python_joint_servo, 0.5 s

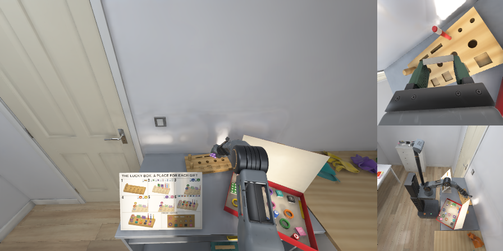R joints 6 52 79 46 18 -27, 715 -33 141, 60 15 -79, -23 -91 -35, 54. Torso joints 578. Base. Camera 30 167 808, 85 1 -53, 1 -100 0
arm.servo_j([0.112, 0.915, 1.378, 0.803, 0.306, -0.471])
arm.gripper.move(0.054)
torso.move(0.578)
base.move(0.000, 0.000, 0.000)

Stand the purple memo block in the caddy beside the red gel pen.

arm.servo_j([0.022, 1.078, 1.152, 0.485, 0.256, -0.569])
arm.gripper.move(0.050)
